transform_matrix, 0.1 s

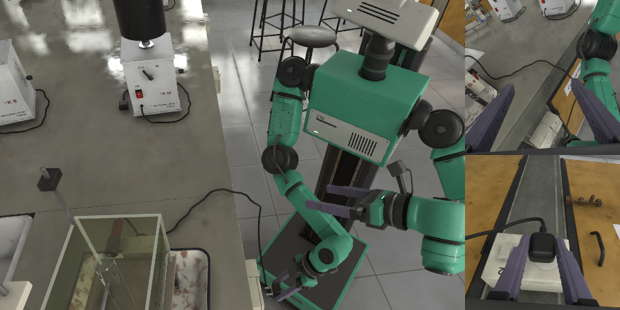R 452 32 710, 35 -37 -86, 72 70 -1, 35. L 388 58 1100, 0 -90 -43, -95 13 -27, 80. Camera 868 176 1665, -57 -43 -70, -61 79 1
right matrix: -0.602 0.716 0.355 0.452 0.611 0.698 -0.372 0.032 -0.514 -0.007 -0.858 0.710; gripper: 0.035
left matrix: -0.298 -0.955 0.003 0.388 -0.412 0.126 -0.902 0.058 0.861 -0.270 -0.431 1.100; gripper: 0.080

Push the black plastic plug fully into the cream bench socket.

right matrix: -0.602 0.714 0.358 0.462 0.615 0.701 -0.361 0.035 -0.509 0.003 -0.861 0.701; gripper: 0.025
left matrix: -0.299 -0.954 0.003 0.388 -0.413 0.126 -0.902 0.057 0.860 -0.271 -0.432 1.101
